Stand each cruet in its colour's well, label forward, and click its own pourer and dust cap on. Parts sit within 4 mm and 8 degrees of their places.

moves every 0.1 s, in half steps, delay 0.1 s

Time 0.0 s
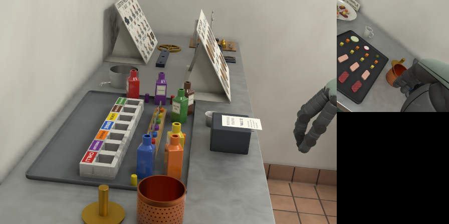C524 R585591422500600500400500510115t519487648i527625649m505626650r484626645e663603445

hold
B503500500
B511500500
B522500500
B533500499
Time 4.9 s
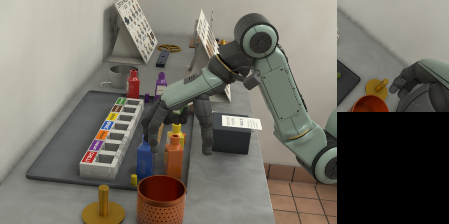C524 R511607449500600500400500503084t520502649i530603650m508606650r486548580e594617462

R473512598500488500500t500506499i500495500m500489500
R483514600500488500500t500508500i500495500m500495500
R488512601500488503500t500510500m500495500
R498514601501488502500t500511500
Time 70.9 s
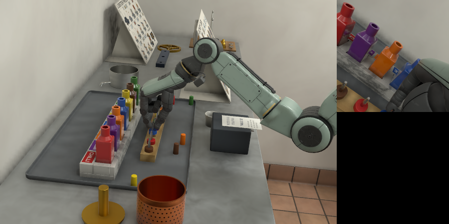C524 R498633531494600501401494511000t519546649i522567650m508552582r487549573e600617497

R478398504
R453394507m500500496r500501497
R430406510
R417426512
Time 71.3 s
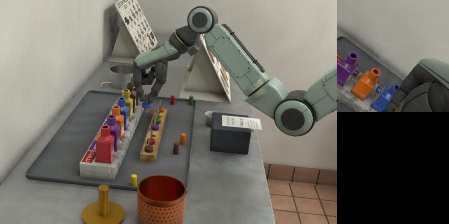C524 R489611533495600500401495511000t519546649i522567650m508553577r487550569e585605503

R418446514t502509497m500501498r500501498
R440476510
R465502504
R486510501
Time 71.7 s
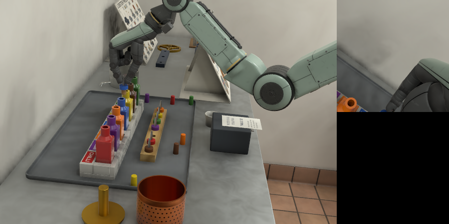C524 R475605535496600500401496510000t520546649i522567650m508554576r487551568e575594506

hold
hold
hold
R501512502
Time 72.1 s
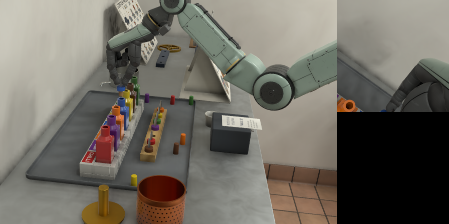C524 R475605535495600500401495511000t520546649i522567650m508554576r487551567e575594505

R504520502
R503524500
R502522499
R502516499
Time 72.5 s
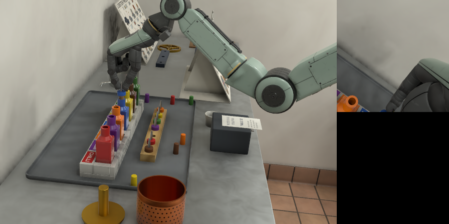C524 R475610535495600500401495511000t520546649i522567650m508554576r487551567e577597505

R503514500
R501518502
R500524500
R500532500
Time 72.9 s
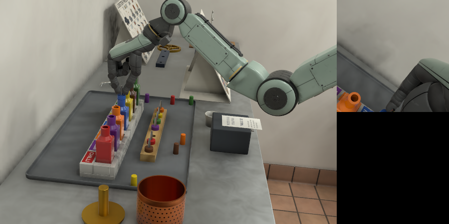C524 R475613535494600501401494511000t520547648i522567650m508554576r487551567e578598504

R500538500
R499534498
R499534498499500496500
hold
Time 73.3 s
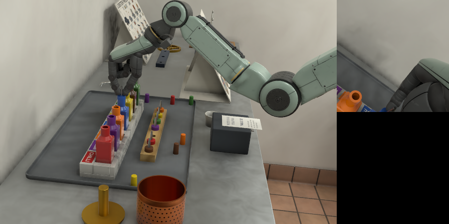C524 R476613535493600501401493511000t519548648i522568650m508554576r487551567e578598504

hold
R499516498t501504499i501495499
R497502500t500501500i500499500
R497500500t500499500i500501500
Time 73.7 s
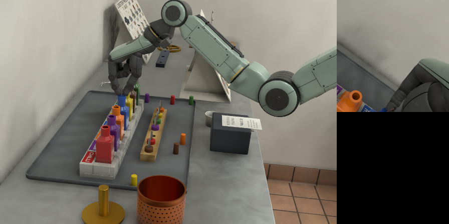C524 R475613535495600500401495511000t519547648i522568651m508554576r487551567e577598504

R500498500
R502482499t500499500i500501500
R503462500i500501500
R515440504t500495500i499505500m500500501r500500501
